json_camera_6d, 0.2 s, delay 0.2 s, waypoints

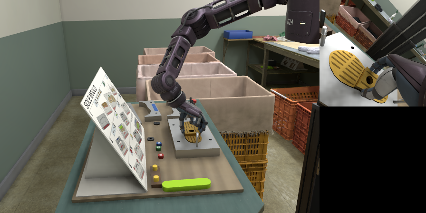R 112 81 1032, 2 94 34, 100 -4 5, 45, tips 13 10 105, 20 66 105, 6 68 105, -9 35 47, -18 35 43. Base. Camera 483, -2 -94 -34
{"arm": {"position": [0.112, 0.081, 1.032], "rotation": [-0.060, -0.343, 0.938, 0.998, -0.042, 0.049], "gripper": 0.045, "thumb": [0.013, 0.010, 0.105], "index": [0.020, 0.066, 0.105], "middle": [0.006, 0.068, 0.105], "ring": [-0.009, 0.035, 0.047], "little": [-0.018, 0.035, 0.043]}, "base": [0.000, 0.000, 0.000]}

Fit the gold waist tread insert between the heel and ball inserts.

{"arm": {"position": [0.112, 0.084, 1.034], "rotation": [-0.058, -0.336, 0.940, 0.998, -0.039, 0.048], "gripper": 0.031, "thumb": [0.015, 0.038, 0.099], "index": [0.019, 0.052, 0.102], "middle": [0.005, 0.053, 0.101], "ring": [-0.009, 0.035, 0.047], "little": [-0.018, 0.035, 0.043]}, "base": [0.000, 0.000, 0.000]}
